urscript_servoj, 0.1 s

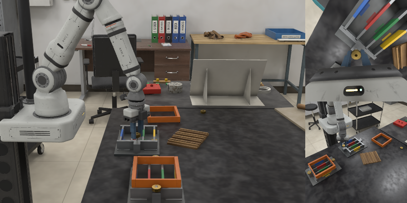R joints 15 28 130 0 22 -154, 439 -106 89, 0 0 -100, 65 76 0, 29. Torso joints 534. Base. Camera 543 -1612 719, -3 95 -31, 100 3 1
servoj([0.2704, 0.4810, 2.2761, -0.0075, 0.3817, -2.6911])
rq_move(189)
set_torso([0.534])
set_base([0.000, 0.000, 0.0000])

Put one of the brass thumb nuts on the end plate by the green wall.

servoj([0.2700, 0.4972, 2.2757, -0.0080, 0.3659, -2.6900])
rq_move(254)
